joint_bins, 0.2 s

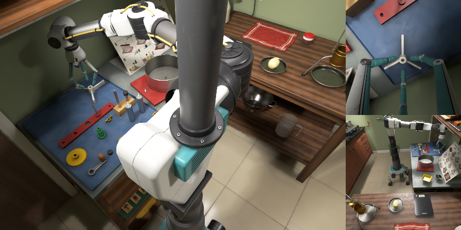R joints 85 22 -99 57 92 -78 7, 733 -195 911, 0 0 -100, 88 48 0, 46, tips 0 -29 200, 25 15 200, -25 15 199. Torso joints 430. Base. Camera -143 192 1677, 42 -48 -78, -79 -61 -5

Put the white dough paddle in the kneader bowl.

123 126 128 123 126 132 126 67 128 128 128 128 128 128 128 128 128 128 128 128 128
